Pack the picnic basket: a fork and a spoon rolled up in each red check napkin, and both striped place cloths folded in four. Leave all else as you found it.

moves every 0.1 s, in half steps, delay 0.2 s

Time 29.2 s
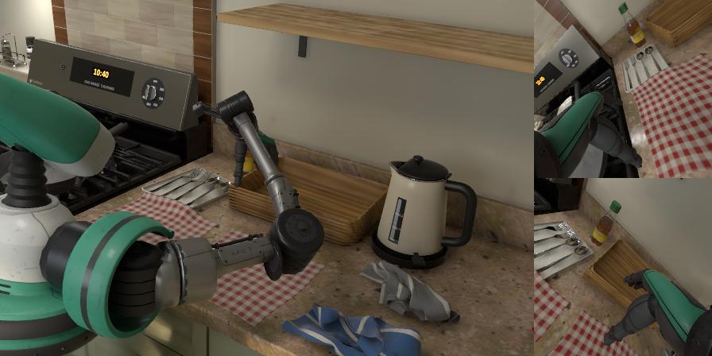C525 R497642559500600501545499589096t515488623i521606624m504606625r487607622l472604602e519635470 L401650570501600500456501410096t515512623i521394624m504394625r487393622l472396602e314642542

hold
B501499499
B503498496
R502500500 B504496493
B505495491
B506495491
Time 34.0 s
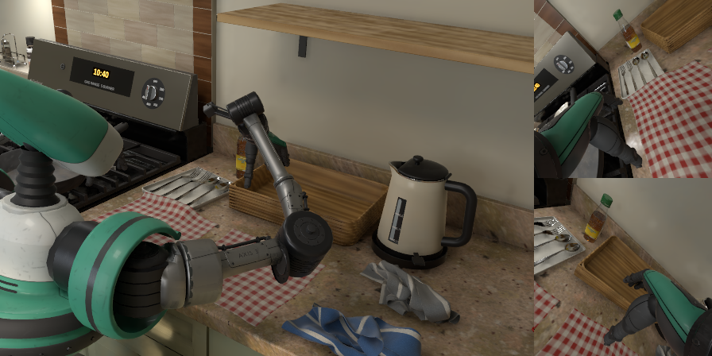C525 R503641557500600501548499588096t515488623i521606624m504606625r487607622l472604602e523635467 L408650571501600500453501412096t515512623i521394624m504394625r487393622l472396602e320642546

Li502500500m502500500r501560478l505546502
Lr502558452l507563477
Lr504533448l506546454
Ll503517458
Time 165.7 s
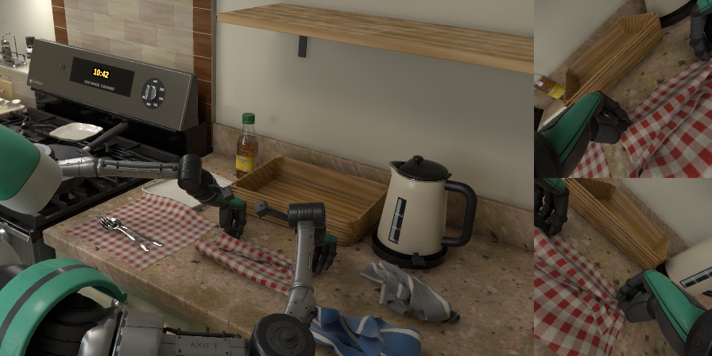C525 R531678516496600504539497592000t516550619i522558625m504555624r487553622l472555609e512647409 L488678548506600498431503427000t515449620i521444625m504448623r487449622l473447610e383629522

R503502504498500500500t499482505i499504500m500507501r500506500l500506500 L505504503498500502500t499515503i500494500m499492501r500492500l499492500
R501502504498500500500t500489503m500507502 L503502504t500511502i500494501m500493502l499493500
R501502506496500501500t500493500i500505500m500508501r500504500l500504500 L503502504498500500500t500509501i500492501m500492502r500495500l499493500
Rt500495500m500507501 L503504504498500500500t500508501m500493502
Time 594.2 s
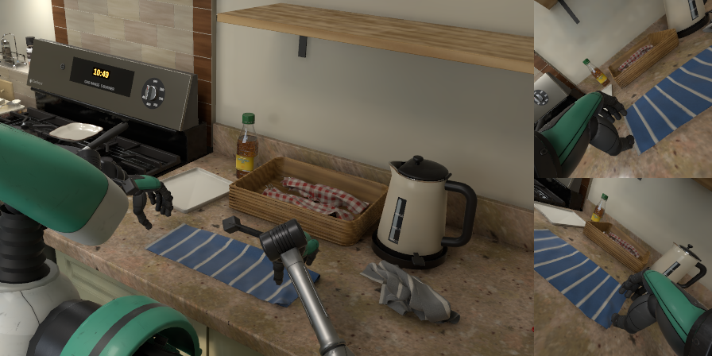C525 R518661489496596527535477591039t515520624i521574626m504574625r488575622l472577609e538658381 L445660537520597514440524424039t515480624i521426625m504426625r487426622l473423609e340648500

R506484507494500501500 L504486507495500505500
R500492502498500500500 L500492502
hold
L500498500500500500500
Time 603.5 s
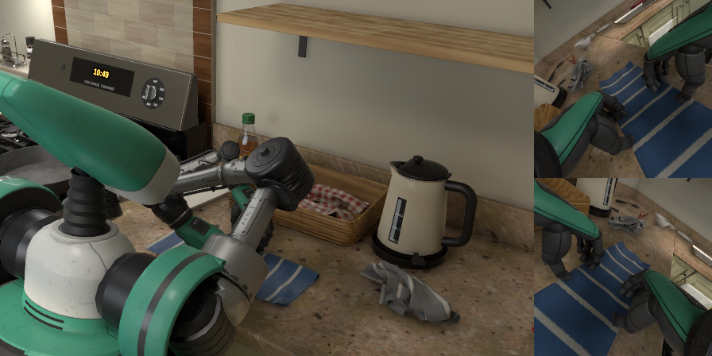C525 R480678514511598516593496464035t516523624i521572625m504574625r488571622l472573609e511601468 L496678537491598485430505571034t516477624i521428625m504427625r487430622l473427609e411655535

Rt500501500l500497500 Lt500499500m500502500r500502500l500503500
Rt500498501r500497500l500497500 L500504502t500501500i500501500m500503500r500503500l500503500
Rt500497501i500500501r500498500 Lr500503500l500503500
Rt500496501i500501501r500499500l501500500 Lt499502501m500501500r500501500l500501500
R500506500t499495502i500502501m500499501r500503500l500504500 Lt499504501i500499500m500499500r500497500l500497500
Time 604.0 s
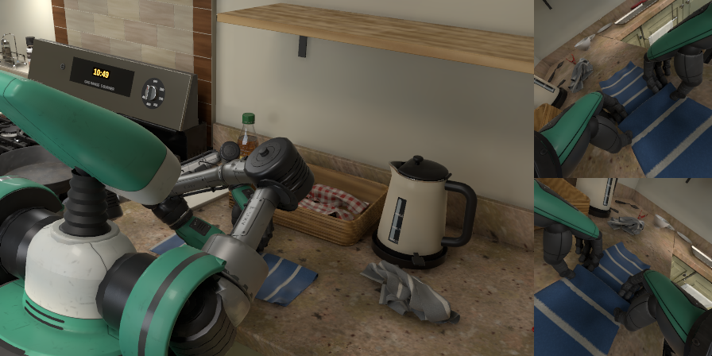C525 R480678514512598515593495464024t516529623i521567624m504570624r488567621l472568609e511601469 L497678536491598484430505571026t516472623i521431625m504430625r487433622l473432609e411655535

Rt500499501i500499500m500501501r500499500l500499500 L500504502t499500500i500501500m500500501r500501500l500501500
R500506500t500503500i500497500m500500501r500498500 Lt500496499i500504499m500502500
R500506500t500507499i500494499m500498500r500497500l500496500 L500504500t500490498i500506499m500503499
Rr500497500 Lt501485496i499508498m500504499r500502500
R502506500t500510497i499494498m500496499r500497500l500497500 L500504502t501487496i499507498m500505499r500502500l500501500
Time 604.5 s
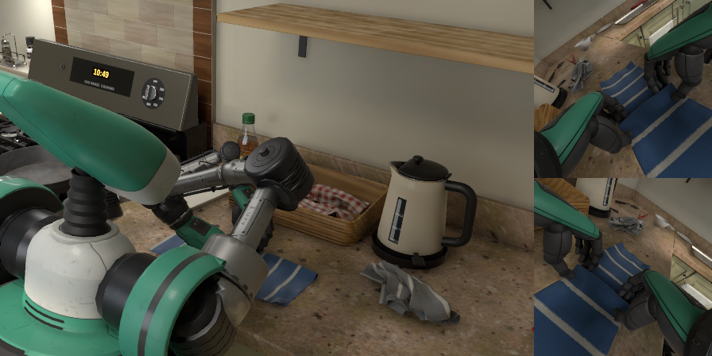C525 R480678514511598516593495464024t516529624i521567625m504570625r488566621l472568609e511601469 L497678536491598484430505571025t516471623i521432625m504430625r487434622l473432609e412655535

Rt500508498 Lt501491498i500506499m500504500r500503500l500502500
R500504500t501510497i500494499m500496500r500498500l500498500 Lm500504500l500503500
L500502502t500496500i500504500m500503500r500504500l500503500
Rt501510496i500493498m500496500r500498500l500498500 Lt500495499i500505499m500504500r500505500l500504500
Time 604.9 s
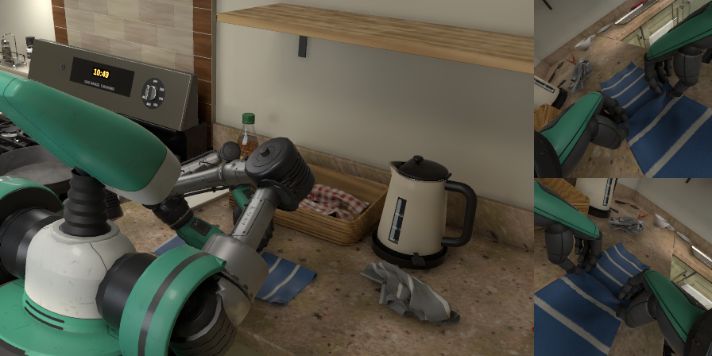C525 R481679514512598515593495464009t516539621i520560624m505566624r488563621l472565609e511601469 L497678536491598484430505571004t517457619i520440623m504436624r487436622l473434609e412655535

R500504500t500508497m500496500r500498500l500497500 Lt500497499r500505500l500504500
Rt500506498i500495499r500498501 Lt500499500i500504499r500504500
Rt500505499i500496499 Lt499502501i500503500r500504500l500503500
Rt500503499r500498500l500499500 L498504502t499504501i500501500m500499500
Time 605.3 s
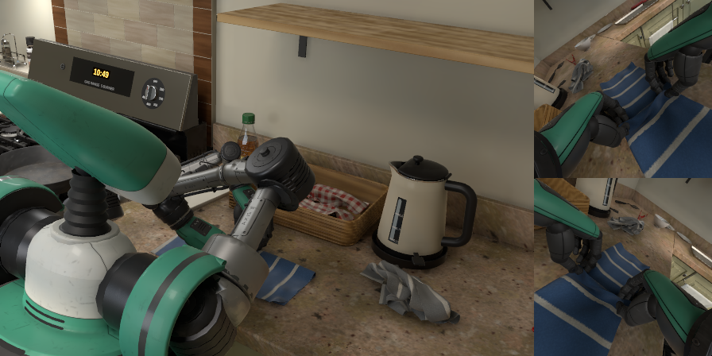C525 R481678514512598515593495464004t517542621i521559624m505564624r488561621l472562609e511601468 L497678536491598484430505571001t517456621i521441624m504440624r487439622l473439609e412655535

Rt499502500i500497499l500499500 Lt499505502m500499501
Rt499499501i500499500m500499501 Lt499504502i500500501r500502499
Rt499497501l500499500 Lt499504502i500499501
Rt499497501i500500501m499500501r500499500 Lr500502500l500501500
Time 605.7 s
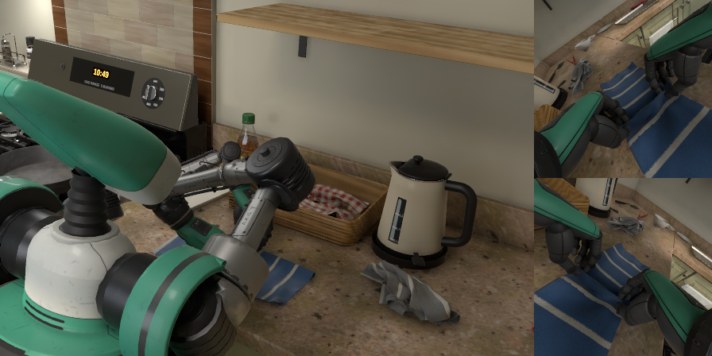C525 R481678513512598515593495464005t517540622i521558624m505562624r488558621l472560609e512601468 L497678536492598484430505571006t516462623i521442624m504440625r487442622l473441609e412655535

Rt499497501r500498500l500499500 Lr500502500l500502500
Rt499497501i500501500l500499500
R500504500l500499500 Lt500502500
hold
Rm500501501
Rt499497501 Lt500502501
Rt499496501i500501501r500502501l500502500 Lt500503501i500499500r500497500l499497500
